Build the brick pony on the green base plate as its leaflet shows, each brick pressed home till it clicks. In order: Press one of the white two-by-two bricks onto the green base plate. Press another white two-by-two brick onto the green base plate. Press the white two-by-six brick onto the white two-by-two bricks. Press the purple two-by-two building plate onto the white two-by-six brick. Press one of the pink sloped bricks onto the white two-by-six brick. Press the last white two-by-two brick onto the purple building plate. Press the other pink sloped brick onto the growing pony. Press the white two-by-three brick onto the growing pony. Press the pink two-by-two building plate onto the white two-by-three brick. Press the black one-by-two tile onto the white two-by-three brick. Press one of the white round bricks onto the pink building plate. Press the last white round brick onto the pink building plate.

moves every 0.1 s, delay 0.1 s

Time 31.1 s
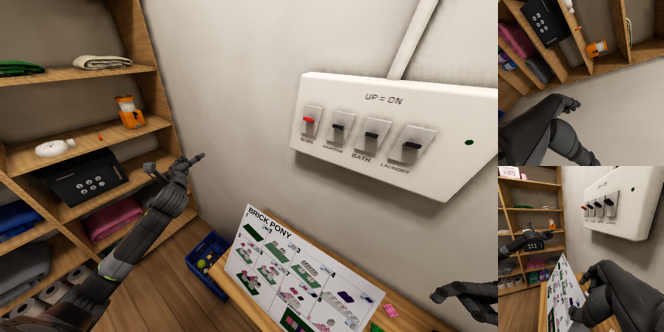C536 R584589266433574508482474595028t515517624i515577625m506544574r490540566l478539560e603618193 L447585381544487589580460455096t515512623i521394624m504394625r487393622l472396602e405619274 E514536

hold
hold
hold
hold
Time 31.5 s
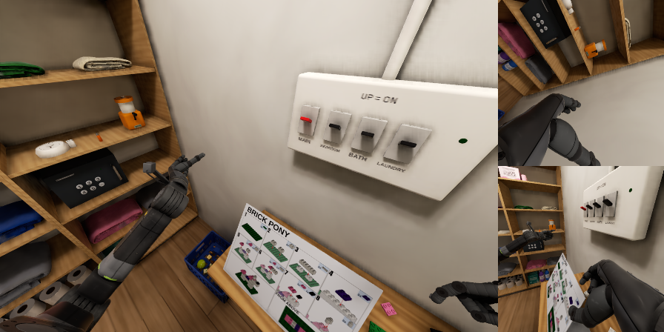C536 R584589267433573508482474595028t515517624i515577625m506544574r490540566l478539560e602618194 L447584381544486589580460455096t515512623i521394624m504394625r487393622l472396602e404619275 E514536

hold
hold
E495502
E476511
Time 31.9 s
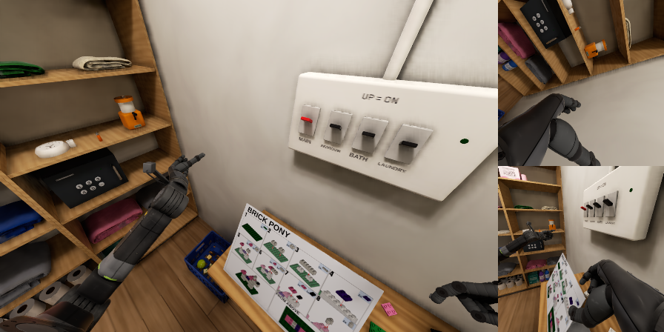C536 R584589267433573508482474595028t515517624i515577625m506544574r490540566l478539560e602618194 L447585381544486589580460455096t515512623i521394624m504394625r487393622l472396602e405619275 E514536

E445524
E410540
E382553
E364561
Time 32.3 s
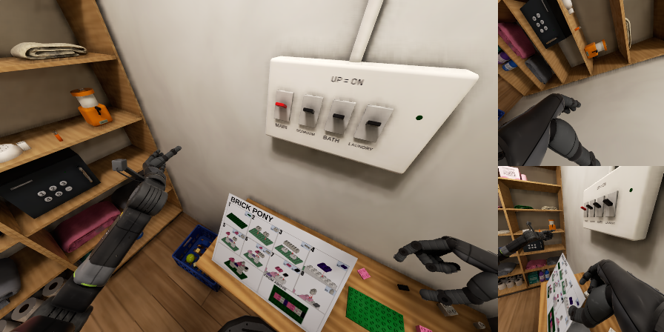C541 R576587282432573495466474590028t515517624i515577625m506544574r490540566l478539560e606617213 L420583370527486595587460470096t515512623i521394624m504394625r487393622l472396602e398617258 E503541

E359563
E369559
E392548
E428532
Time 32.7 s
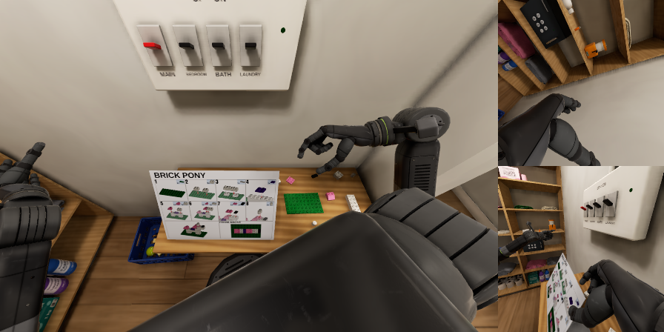C554 R541583315443573463426474562028t515517624i515577625m506544574r490540566l478539560e600612270 L362578316478486597590460515096t515512623i521394624m504394625r487393622l472396602e397613207 E474554

hold
hold
hold
hold
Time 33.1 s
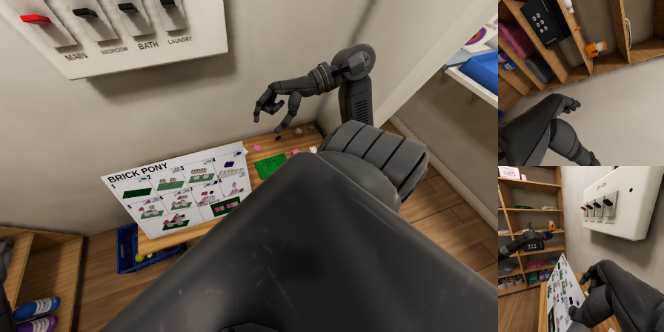C562 R513580325457573447411474536028t515517624i515577625m506544574r490540566l478539560e584610301 L343576272449486585581460543096t515512623i521394624m504394625r487393622l472396602e409611179 E456562

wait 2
R498500501
R494506505503497499500
R488512510507493497500
R479521517512489495500
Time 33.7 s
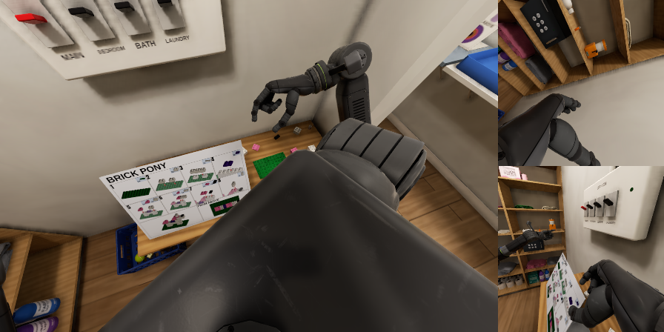C562 R512581326459574448410474534028t515517624i515577625m506544574r490540566l478539560e583610303 L342576271448486584581460543096t515512623i521394624m504394625r487393622l472396602e410611178 E456562

R473528522516486495500
R470532523518484496500
R468533521520483496500
R467534518521482497500
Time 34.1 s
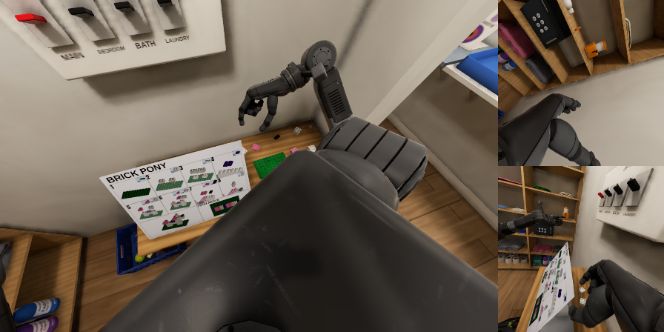C562 R502593335474587457404475510028t515517624i515577625m506544574r490540566l478539560e580606313 L342576271448487584581460543096t515512623i521394624m504394625r487393622l472396602e410611178 E456562

R466535515522481498500
R466535512523480500500e476503516
R465534508523479501500
R465533505522479501500
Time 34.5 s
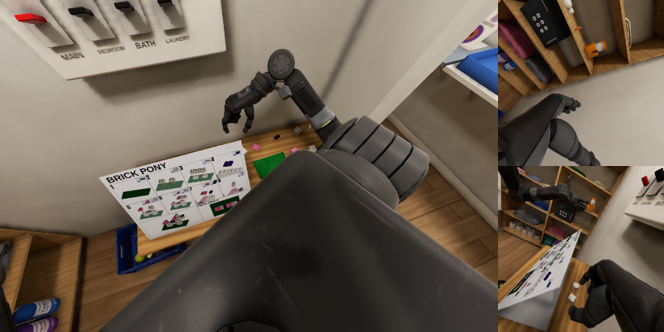C562 R489608342486597480405481476028t515517624i515577625m506544574r490540566l478539560e572605323 L342576271448487584581460543096t515512623i521394624m504394625r487393622l472396602e410611178 E456562

R465530503522478502500
R464527502521478502500
R465523501519479502500
R471517500515482501500
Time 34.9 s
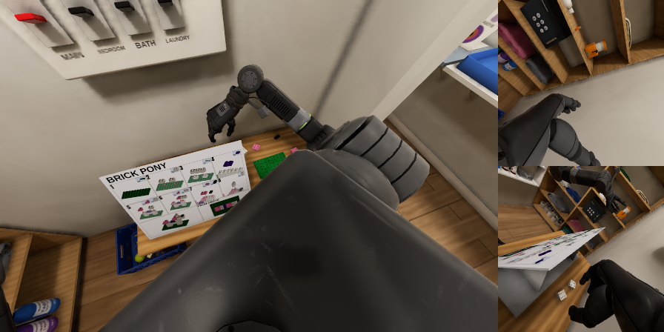C562 R475621345486599507418493443028t515517624i515577625m506544574r490540566l478539560e561607327 L343576271448487584581460543096t515512623i521394624m504394625r487393622l472396602e410611178 E456562

R478511499511487501500
R489504500505493500500
hold
hold
